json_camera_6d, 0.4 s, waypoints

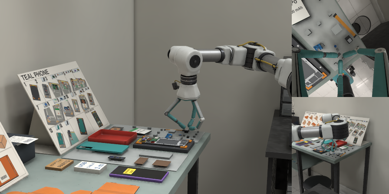R 159 139 1709, 2 94 33, 100 -4 7, 17, tips 0 -15 166, 13 7 166, -13 8 166. Base. Camera 476, 0 -98 -19
{"arm": {"position": [0.159, 0.139, 1.709], "rotation": [-0.082, -0.330, 0.940, 0.996, -0.045, 0.071], "gripper": 0.017, "thumb": [0.000, -0.015, 0.166], "index": [0.013, 0.007, 0.166], "middle": [-0.013, 0.008, 0.166]}, "base": [0.000, 0.000, 0.000]}

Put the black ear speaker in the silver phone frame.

{"arm": {"position": [0.159, 0.138, 1.705], "rotation": [0.764, -0.172, 0.622, 0.645, 0.187, -0.741], "gripper": 0.018, "thumb": [0.000, -0.016, 0.167], "index": [0.013, 0.008, 0.167], "middle": [-0.013, 0.008, 0.167]}, "base": [0.000, 0.000, 0.000]}
